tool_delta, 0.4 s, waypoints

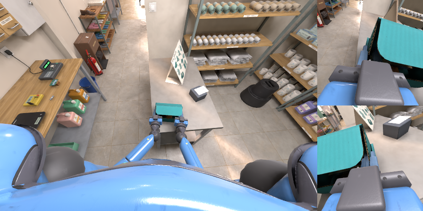R 177 754 414, 12 22 97, 99 5 -14, 6. L -17 755 430, 4 23 97, 100 -5 -3, 18. Base. Camera 849, 0 84 54, 100 0 0

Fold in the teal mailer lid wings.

R499500500500500500494 L510473446511489493482 B500500500
